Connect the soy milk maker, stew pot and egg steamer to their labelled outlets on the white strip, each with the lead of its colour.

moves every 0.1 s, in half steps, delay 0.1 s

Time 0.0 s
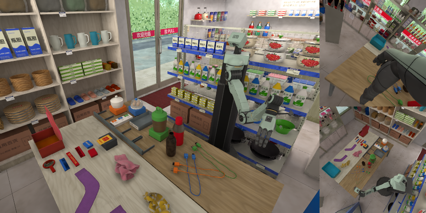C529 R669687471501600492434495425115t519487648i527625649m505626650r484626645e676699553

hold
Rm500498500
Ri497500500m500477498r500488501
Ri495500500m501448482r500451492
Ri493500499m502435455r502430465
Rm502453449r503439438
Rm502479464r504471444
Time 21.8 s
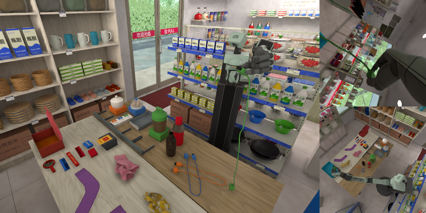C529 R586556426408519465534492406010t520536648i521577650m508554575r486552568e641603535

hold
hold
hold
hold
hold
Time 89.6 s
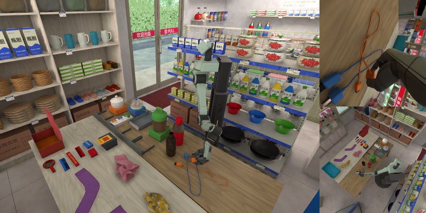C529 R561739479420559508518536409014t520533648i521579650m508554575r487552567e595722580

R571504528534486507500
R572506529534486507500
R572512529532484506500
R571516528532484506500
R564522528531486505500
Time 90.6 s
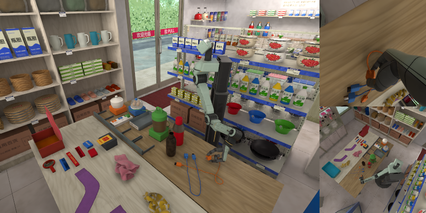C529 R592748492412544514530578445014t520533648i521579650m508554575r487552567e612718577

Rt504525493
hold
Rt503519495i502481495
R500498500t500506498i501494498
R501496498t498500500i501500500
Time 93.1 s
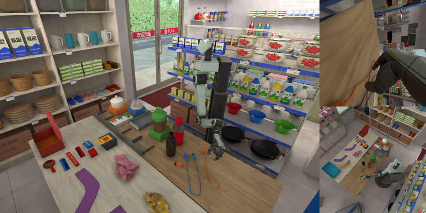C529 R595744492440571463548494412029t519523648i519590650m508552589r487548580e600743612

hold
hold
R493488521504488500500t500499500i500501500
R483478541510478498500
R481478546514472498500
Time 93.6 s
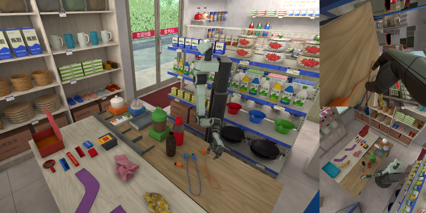C529 R594742495443572460553494415029t519523648i519590650m508552589r487548580e599744615

R482484544517466497500
R482490538517464497500
R483494536517466497500
R483494536517466497500
R484496534518466495500
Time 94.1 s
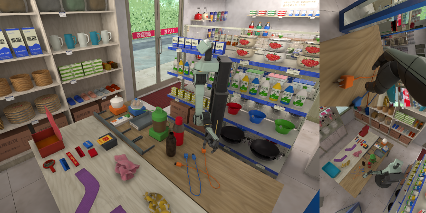C529 R590739506459579455577503436030t519522648i520590650m508552589r487548580e593744615

R485498533518466495500
R486502531517466497500
R484506530517468497500
R486510526517470497500
R490518522512474497500
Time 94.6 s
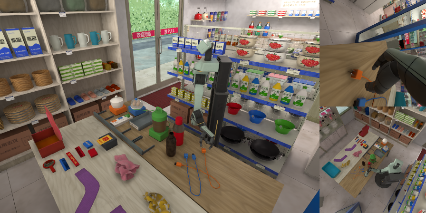C529 R587740515476587457593508464030t519522648i520591650m508552589r487548580e586742610

R492520516510480498500
R496514509
R498504504503498499500
hold
hold
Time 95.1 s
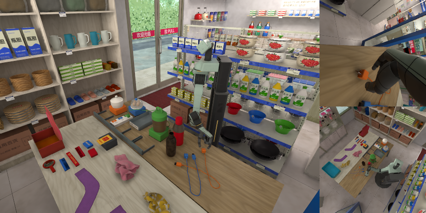C529 R586744518482590459597508476030t519522648i520591650m508552589r487548580e583741609

R500522496
R501544494
R500544500
R500534504
R500518504
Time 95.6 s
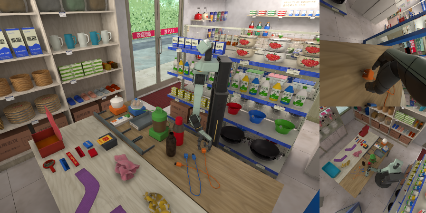C529 R586752518482590460597508476030t519522648i520591650m508552589r487548580e584743612

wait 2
Rt500501500i500499500
Rt500505500i500495500
hold
Ri500495500
Rt500503500i500495500
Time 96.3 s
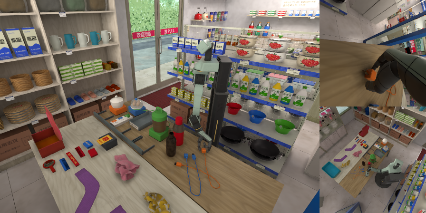C529 R586753518482590460597508476025t519526648i520587650m508552589r487548580e584743614

Rt500503500i500495500
Ri500495500
Rt500503500i501495500
Rt500503500i501495500
Rt500499500i500498500
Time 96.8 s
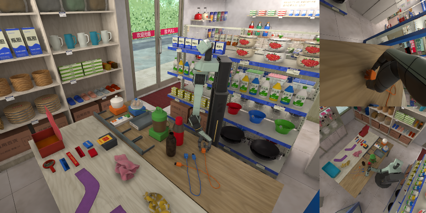C529 R586753518482590460597508476018t519529648i520581650m508552589r487548580e584743614

Rt501508499i501491498m500500499r500500499
Rt502518495i503482494m500500496r500500496
Rt502527492i504475491
Rm500500496r500500496
Ri504475492m500500496r500500497
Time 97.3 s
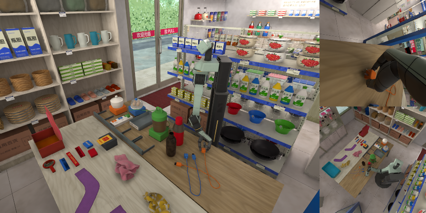C529 R586753518482590460597508476014t520532648i521578650m508552586r487548576e584743614

Rm500500496r500500497
Rm500500496r500501497
R503502499501502498500t502521494i503477492m500500496r500501497
R517502492506512496500t501516496i502483494m500500496r500501497
R532500484513522495500t501512497i501486496m500500497r500501497
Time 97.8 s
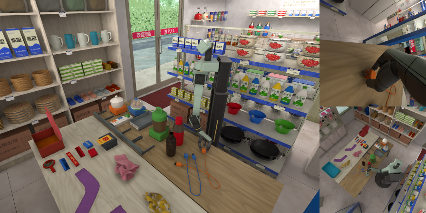C529 R586753518483590461596507474014t520532648i521578650m508552579r487549571e584743614

R540500476519524493500t501509498i502489497m500501497r500501497
R541500473519526491500t501508499i501491498r500501498
R537500473521526488500t501507499i501493498m500501499r500502498
R534500474522524486500t501506499i501494499
R531500475523524484500i501495499r500501500
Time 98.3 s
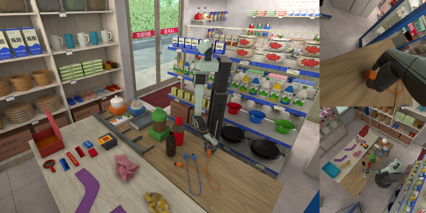C529 R597753512484597483588506453016t520530648i520578650m508553576r487551567e587740605

R531500475523522484500t500505499m500500501r500499501
R530500474522522481500i501495499m500500502r500499502
R529500476522522481500t500504499m500500503r500499502
R527502475521520479500i500496499r500499502
R525502474519520478500m500500502
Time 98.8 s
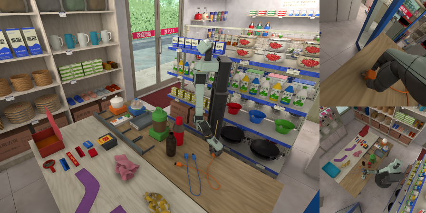C529 R606753506499600507577505436017t520530648i521578650m508553578r487551569e588734595

R523502475519520478500r500500502
R523502475520520476500
R523502475518520475500m500500501r500500501
R521502474516518474500
R520504476516518474500
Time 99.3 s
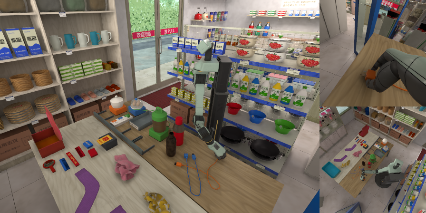C529 R614753500524594524564503424016t520530648i520578650m508553580r487550571e587729587

R520502476516520474500
R520504476514518474500
R519504478515518472500
R516504479513518473500
R516504479512516475500
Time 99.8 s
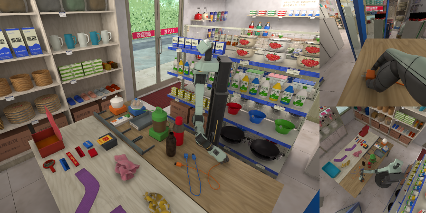C529 R621754494552579532551502414016t520530648i520578650m508553580r487550571e584725583

R515504483510512478500
R510504487506510483500
hold
hold
hold
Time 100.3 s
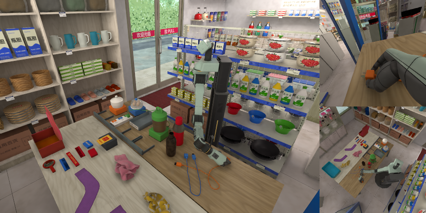C529 R624754490566568532543500410016t520530648i520578650m508553580r487550571e583724583

hold
Rt499502500i500498500
Rt499500500i500500501
Rt500499500i500501500
hold
Rt501499500i500501499
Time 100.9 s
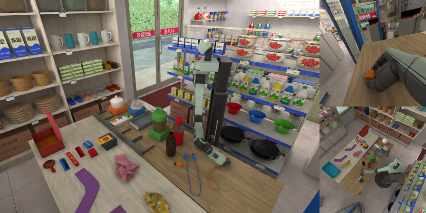C529 R624754490566568531543500410018t520529648i520579651m508553580r487550571e583724583

Rt501499500
Rt500496500i499504500
Ri499506500m500500502r500499502
Ri499506500r500499505
Rm500501504r500499506
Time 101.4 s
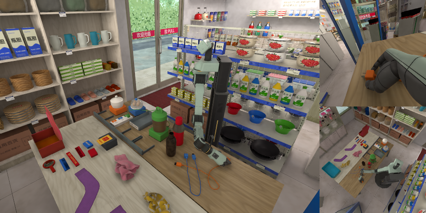C529 R624754490566568531543500410023t520526648i520583650m508553581r487550572e583724583

Rm500500506r500499505
Rm500499506r500499503
R500500500498498495500m500499505r500500502
R499500502492496488500
R495500502487494481500r500500501
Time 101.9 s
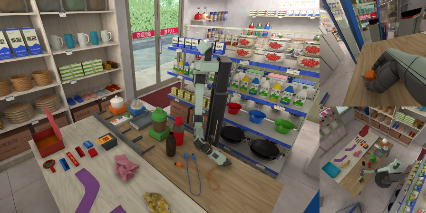C529 R624754490567568531544499410026t520525648i519587650m508552588r487548579e583724583

R494502504484494477500
R496500505485494475500
R497502503486494478500
R497502501490494484500t499500500
hold
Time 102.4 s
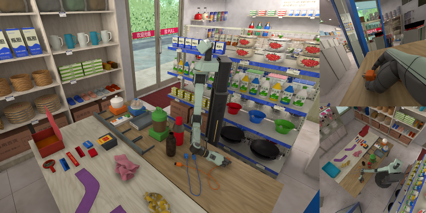C529 R623753491578557527546477414026t521525648i519587650m508552589r487548580e580724583

hold
Rt497500500
hold
Rt498502500i500497500
Rt498504500i500496500
hold
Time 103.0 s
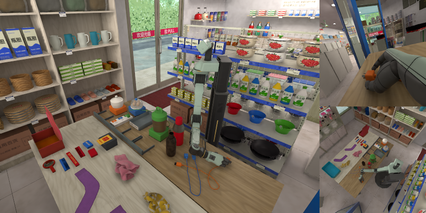C529 R623753491579555527547474416025t521525648i519587650m508552589r487548580e579723582

Rt498503500i500496500
Rt499503500i501496500
Rt499503500i501496500
Rt499503500i501496500
Rt499500500i500499500
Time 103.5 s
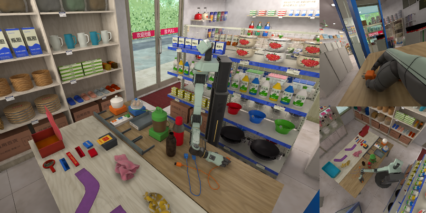C529 R623754491579555527547474415018t521530649i520581650m508553589r487548580e579723582

Rt500510498i501490498m499500498r500500498
Rt501520495i503480494m500499496r500500496
Rt501523494i503477493
Rt500515496i502485496m500500496r500500496
Rt500512497i501489497m500500496r500500497
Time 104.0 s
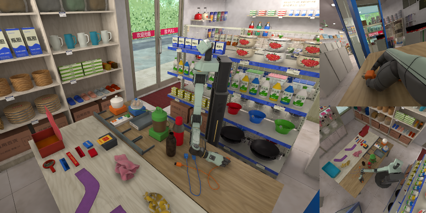C529 R623754491579555527547474416014t520532648i521578650m508552586r487548576e579723582

Rm500500496r500500497
Rm500500496r500501497
Rm500500496r500501497
hold
R500482500m500501497r500501497
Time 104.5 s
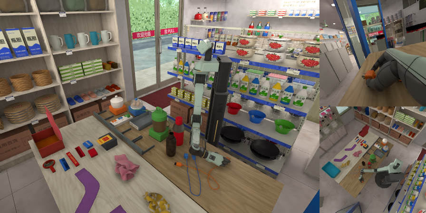C529 R623754491579555527547474416015t520532648i520579650m508552580r487549571e579723582

R501448498501500498500
R504420495501502498500
R507406494503502497500t501513497i502487497m500501498r500502498
R508400493505502498500t501516496i502485496
R510400489506504496500t502519495i503482495
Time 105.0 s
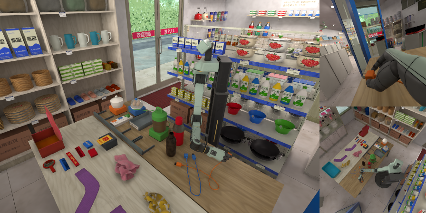C529 R624738490580554527546475415015t519532648i520579650m508553577r487551568e580723582

R510402487507504494500t502522494i503480494
R510400487506502496500t503524493i504477493
R511400485506504496500t503527492i504475492
R513402486509504495500
R513404486509504495500
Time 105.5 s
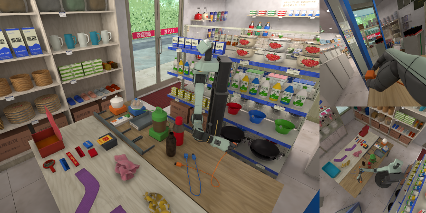C529 R627710486582550527542479412015t519532648i521578650m508554575r487552567e580717576

R513402486507504494500
R513402486507504494500
R513402486508504497500
R511404485508506497500
R511402485507506494500
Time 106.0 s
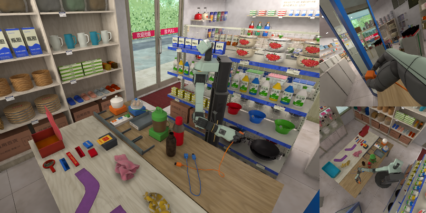C529 R631682482585544528538485409015t519532649i521577650m508554575r487552567e581706567

R511402485507504494500
R513402486506504496500
R512402488506504496500
R511402490506504496500
R509402491506504496500
